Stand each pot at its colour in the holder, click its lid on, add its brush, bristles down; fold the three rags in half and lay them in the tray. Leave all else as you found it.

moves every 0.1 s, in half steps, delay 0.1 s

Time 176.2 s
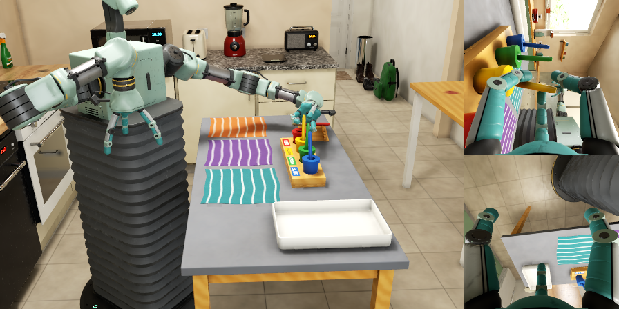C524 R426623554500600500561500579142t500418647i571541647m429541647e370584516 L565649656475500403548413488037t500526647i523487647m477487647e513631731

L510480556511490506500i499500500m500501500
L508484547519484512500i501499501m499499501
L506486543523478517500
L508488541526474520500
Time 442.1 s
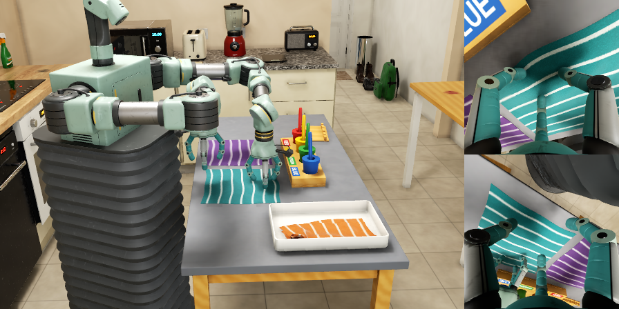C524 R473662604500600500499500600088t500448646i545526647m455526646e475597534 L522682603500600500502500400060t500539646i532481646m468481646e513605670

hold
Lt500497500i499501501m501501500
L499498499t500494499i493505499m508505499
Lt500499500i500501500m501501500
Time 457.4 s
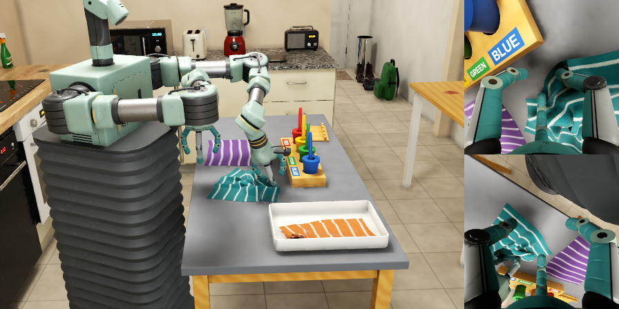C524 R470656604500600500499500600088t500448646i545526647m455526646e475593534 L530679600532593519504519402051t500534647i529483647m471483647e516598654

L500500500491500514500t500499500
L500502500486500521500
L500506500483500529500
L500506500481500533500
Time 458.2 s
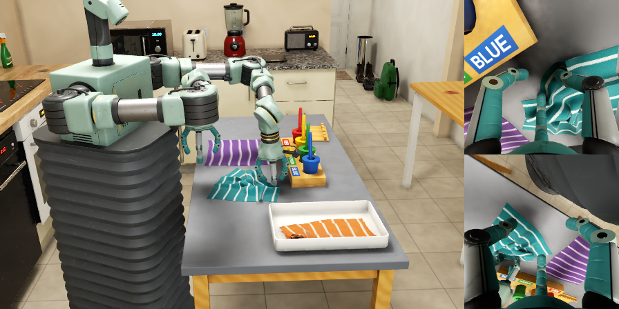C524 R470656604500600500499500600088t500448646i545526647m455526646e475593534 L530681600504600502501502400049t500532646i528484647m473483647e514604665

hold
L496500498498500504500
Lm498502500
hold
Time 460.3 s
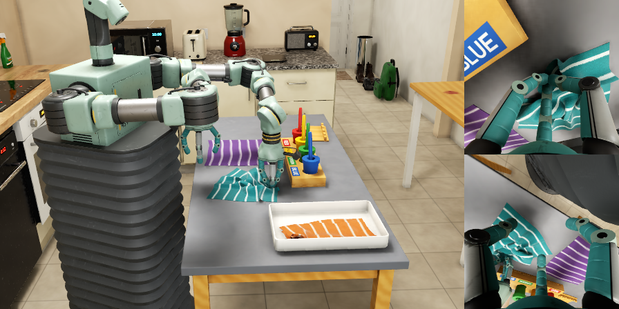C524 R470656604500600500499500600088t500448646i545526647m455526646e475593534 L528682598500600500501500400011t500519641i505509645m496510645e515605664

L492500494t500507506i495491502m504490502
L492502494t500505504
Lt500498501
hold
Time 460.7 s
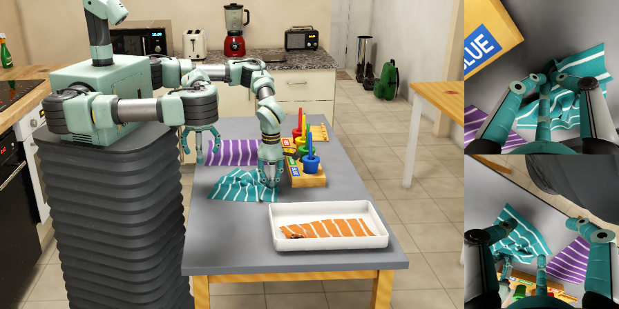C524 R470656603500600500499500600088t500448646i545526647m455526646e475593534 L528681596500600500501500400009t500525646i506503648m495503647e515605664

Lt500496500
Lt500496500
Lt500496500
Lt500496500
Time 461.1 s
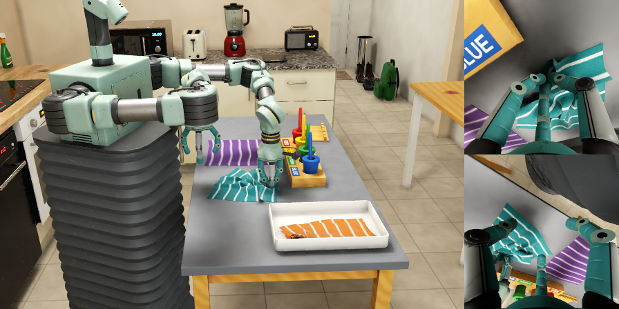C524 R470656604500600500499500600088t500448646i545526647m455526646e475593534 L528681596501600499501499400005t500520646i506503648m495503648e515605664

Lt500496500
Lt500495500
Lt500495500
Lt500494500
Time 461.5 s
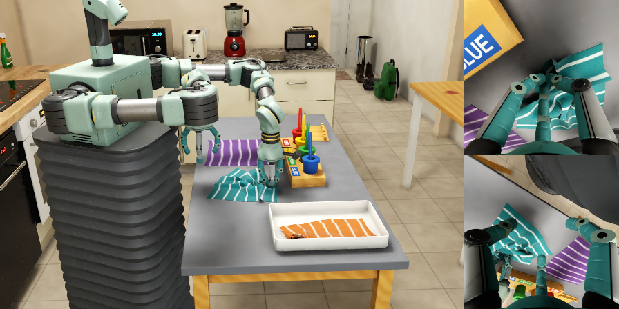C524 R470656604500600500499500600088t500448646i545526647m455526646e475593534 L528681596501600499501499400003t500516647i506503648m495502648e515605664

Lt500494499
L494504505t500493499
L494496503t500492499
L494488503t500492499
L496478501t500491498
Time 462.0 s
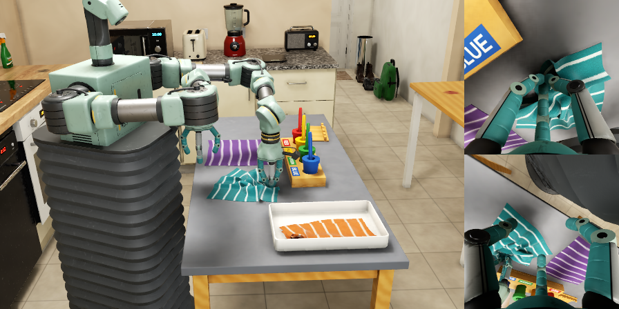C524 R470656604500600500499500600088t500448646i545526647m455526646e475593534 L527681596500600500501500400000t500512649i506500649m494500649e515604664

L497470500t500491498
L497462500t500491498
L496462501t500489494i484508490m516509491
L497466503t500477485i470517475m530517476
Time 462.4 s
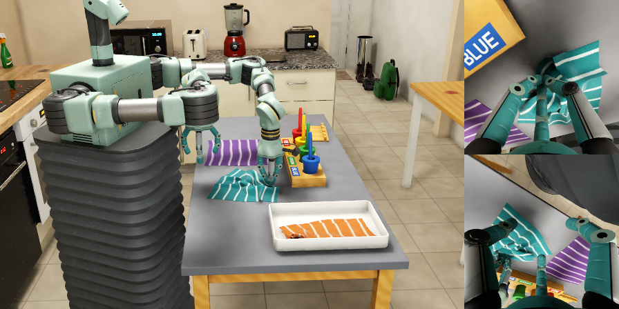C524 R470656604500600500499500600088t500448646i545526647m455526646e475593534 L527676597500600500501500400000t500507649i506496650m494496650e515601664

L497474503t500468476i460523459m540523460
Lt500498499i498501497m502501497
hold
Lt500498499
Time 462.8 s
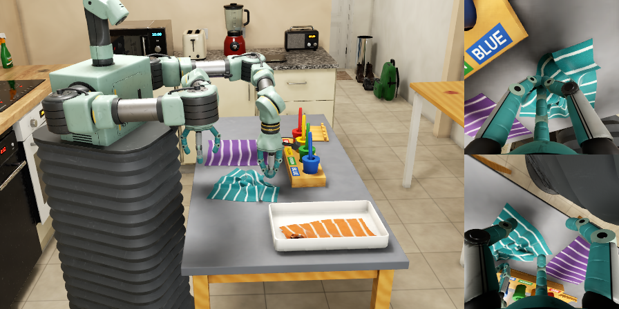C524 R470656604500600500499500600088t500448646i545526647m455526646e475593534 L527673597500600500501500400000t500507648i506496649m494496649e515599665

Lt500492496i490506494m510506494
Lt500489494i486509491m513509491
Lt500492496i490507494m510507494
Lt500497498i495504497m505504497
Lm504503497
Li495503497
Li494504496m506504496
Lt500495498
Lt500495497m507504496
Rt500504500i497498500m503498500
R500498503501498499500t500505500i496498500m505498500 L497496503500498500500
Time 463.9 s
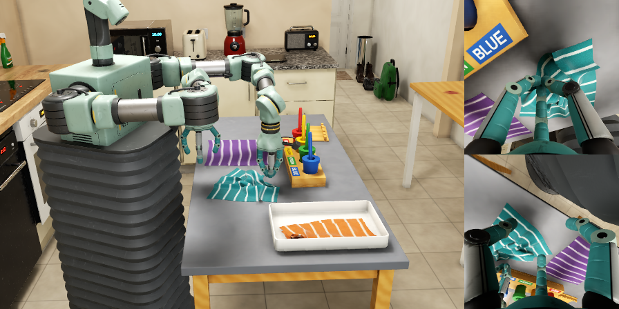C524 R470656604500600500499500600087t500449646i545526647m456525646e475593534 L527673597500600500501500400000t500506647i506496648m494496648e515599665

R504500504503496497500t500505500i496498500m505498500 L497494506499496501500
R508502509504492496500t500505500i496498500m504498500 L498490507499494501500
R509502510506490495500t500505500i496497500m504497500 L497490508497492503500
R509502510507490493500t500505500i496497500m504497500 L497490508497492503500
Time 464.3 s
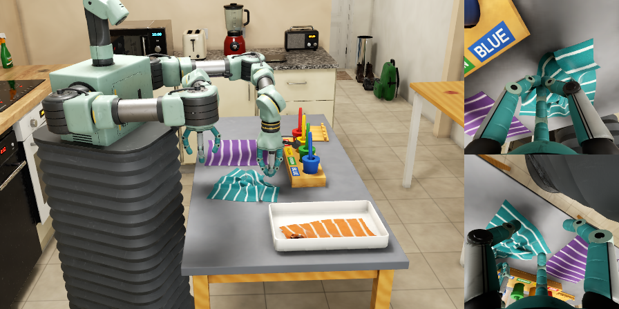C524 R472657605502600502495498600074t500456647i540523647m461523646e475594534 L527672598499600499504499400000t500506647i506496648m494496648e514599666

R509502510506492492500t500505500i496497500m504497500 L497490508497490503500
R509502510506492492500t500505500i495498500m504498500 L497490508497492503500t500496498m506504496
R511502512505490493500t500505500i495498500m504498500 L497488508499492501500
R511502512506490495500t500505500i495498500m504498500 L497488508499492501500
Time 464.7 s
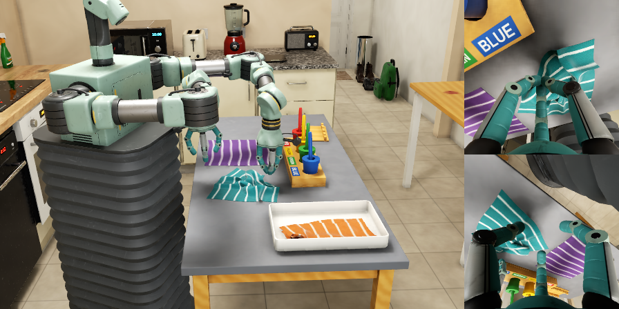C524 R474657607506600506490495599063t500462647i535520647m466520646e475594534 L527671600497600497509498400000t500507647i506496648m494496647e514599669

R511504512506490495500t500505500i495497500m504498500 L497488508497490503500i494503496
R509504510507490493500t500505500i495497500m504498500 L497490508498490504500
R509504510507490493500t500505500i495497500m504498500 L495492510498492504500
R508502512507490493500t500505500i495497500m504498500 L495492510498492504500
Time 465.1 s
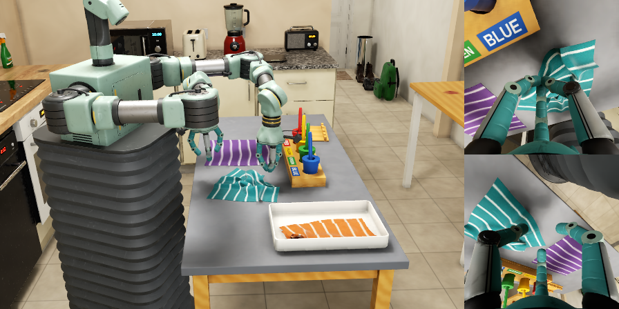C524 R476658610509599510484492598050t500468647i529517647m470517646e475595534 L527669601496600496515497401000t500507647i506496648m494496647e513599671

R508502512506492495500t500505500i495497500m504498500 L495490510497492503500
R509502513505492493500t500505500i495497500m504498500 L497490508497492503500m506503497
R509504513505490493500t500505500i495497500m504498500 L497492508499492501500
R511504512506490495500t500505500i495497500m504498500 L497492508499492501500
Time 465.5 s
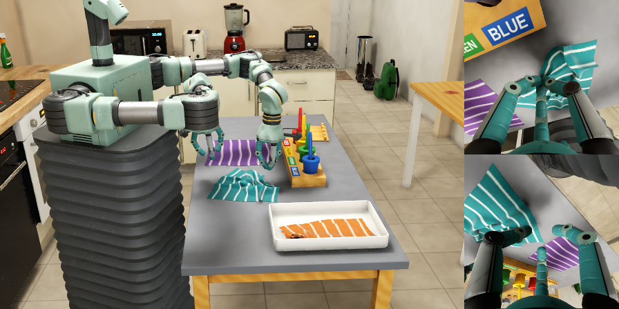C524 R478659612512598514478489597038t500475646i523513647m475515646e475597535 L527668603494600494519495402000t500506647i506495648m494495647e512599674

R509504510507490493500t500505500i495497500m504497500 L495494510497490503500
R509504510507492493500t500505500i495497500m504497500 L495492513497492503500
R509504513506492492500t500505500i495497500m504497500 L494492514497492503500
R509506516506492492500t500505500i495497500m504498500 L495492515497494503500
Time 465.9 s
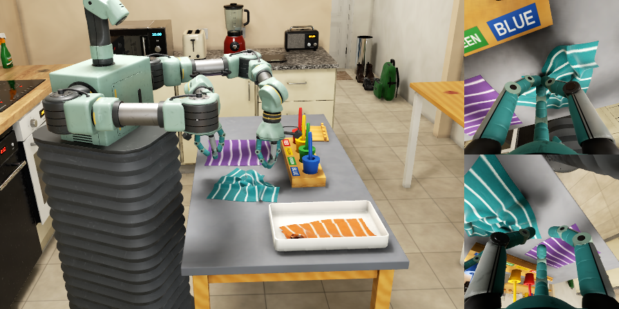C524 R481660614514597518473486595026t500481647i517510647m479512646e475598534 L526668605493599492524494403000t500506647i506495648m494495647e511600677

R509506516506492492500t500505500i495497500m504498500 L496494517497494503500
R508508515506492492500t500505500i495497499m504498500 L495496518498494504500
R509506513506492492500t500505500i495497499m504498500 L494496517497494503500
R508508515506492492500t500505500i495497500m504498500 L494496517496492504500
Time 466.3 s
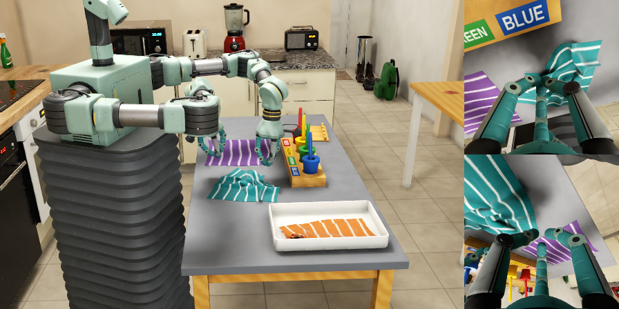C524 R483662617518596522467485593013t500487647i511507646m484509647e475600535 L526667608491599491528493404000t500506647i506495648m494495647e510600680

R508506515506492492500t500505500m504498500 L494496517
R508508515506492492500t500505500i496497500m504497500 L494496517497494503500t500497498i495504497m505504497
R508508515506492492500t500505500i495497500m504497500 L495496518497494503500
R509508516506492492500t500504500m504497500 L495498518498494504500
